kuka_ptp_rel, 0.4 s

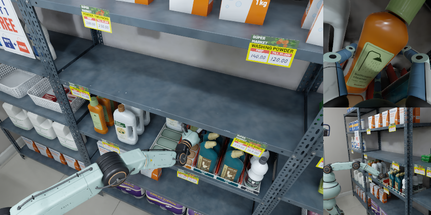R joints 31 76 46 -37 -42 123, 817 -390 141, 99 -13 -1, -13 -99 -3, 93, tips 0 -57 148, 43 30 147, -46 28 147. Torso joints 313. Base. Camera -35 -556 1071, 66 30 -69, 42 -91 0

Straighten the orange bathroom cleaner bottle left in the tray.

PTP_REL {A1 0.00, A2 -0.03, A3 0.11, A4 0.04, A5 -0.04, A6 -0.06}
GRIP(77.0)
SET_thumb({thumb_x 0.0, thumb_y -3.6, thumb_z -1.0})
SET_middle({middle_x -2.7, middle_y 6.8, middle_z 0.8})
